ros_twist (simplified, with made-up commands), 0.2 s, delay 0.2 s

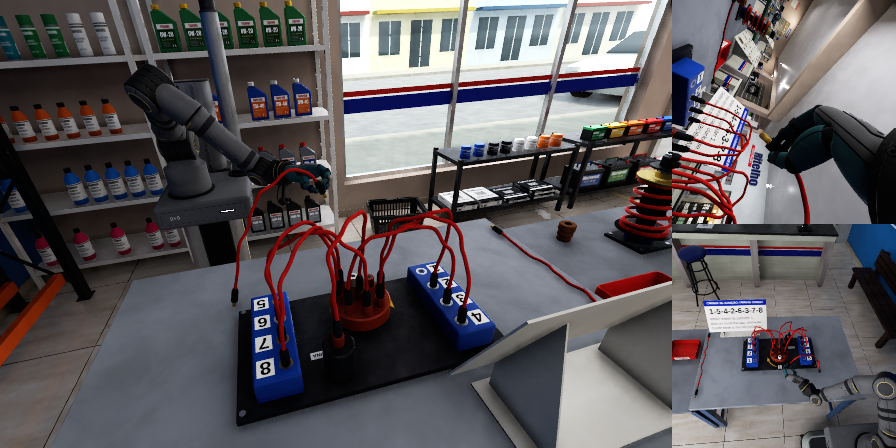R 461 369 248, 98 14 -13, -8 92 37, 10, tips 13 27 104, 18 49 105, 4 49 105. Base. Camera 1149 250 531, -86 19 -48, 24 97 -5

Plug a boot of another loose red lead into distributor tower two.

twist: {linear: {x: 0.172, y: 0.069, z: -0.126}, angular: {x: -0.54, y: -0.08, z: -0.22}}
gripper: {position: 0.000}
thumb: {thumb_x: 0.000, thumb_y: 0.000, thumb_z: 0.000}
index: {index_x: 0.000, index_y: 0.000, index_z: 0.000}
middle: {middle_x: 0.000, middle_y: 0.000, middle_z: 0.000}
cmd_vel: {linear: {x: 0.000, y: 0.000}, angular: {z: 0.00}}
